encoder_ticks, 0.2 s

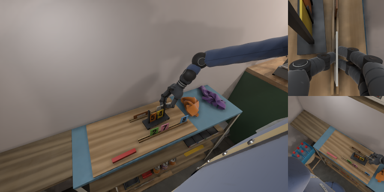R joints 69 58 -94 115 -47 -6 141, 639 -175 53, 9 49 -87, 100 -4 8, 0, tips 0 -10 176, 15 10 178, -15 11 178. Torso joints 850. Camera 133 195 701, 68 -29 -68, -40 -91 -1
2834,2705,975,3362,1512,1982,3648,0,0,-10,176,15,10,178,-15,11,178,850

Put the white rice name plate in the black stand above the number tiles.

2864,2713,979,3384,1489,1994,3674,0,0,12,164,15,-8,170,-15,-6,170,850
